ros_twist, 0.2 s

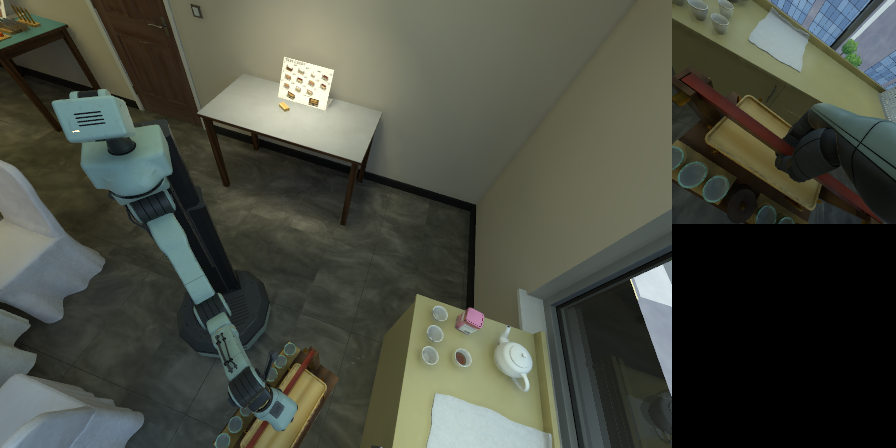R 742 191 242, -22 -14 -97, 81 53 -26, 0, tips 20 53 147, 26 68 150, 5 61 148, -16 67 146. Base. Camera 837 230 1303, -50 32 -80, 41 90 10

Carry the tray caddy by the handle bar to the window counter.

twist: {linear: {x: 0.000, y: 0.000, z: 0.000}, angular: {x: 0.00, y: 0.00, z: 0.00}}
gripper: {position: 0.000}
thumb: {thumb_x: 0.000, thumb_y: 0.000, thumb_z: 0.000}
index: {index_x: 0.000, index_y: 0.000, index_z: 0.000}
middle: {middle_x: 0.000, middle_y: 0.000, middle_z: 0.000}
ring: {ring_x: 0.000, ring_y: 0.000, ring_z: 0.000}
cmd_vel: {linear: {x: 0.022, y: 0.000}, angular: {z: -0.01}}
